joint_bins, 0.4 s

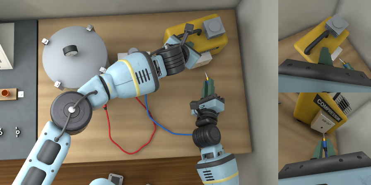R joints 32 15 -40 81 155 32 -2, 610 -122 60, 93 15 -34, 37 -49 79, 14. L joints 91 1 -102 46 68 -41 -142, 692 -9 154, 59 -23 -77, -36 -93 1, 0. Torso joints 509. Base. Camera 327 50 1090, 16 6 -98, 31 -95 0

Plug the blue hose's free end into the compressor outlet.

134 117 129 113 120 123 131 1 128 128 128 128 128 128 128 0 128 128 128 128
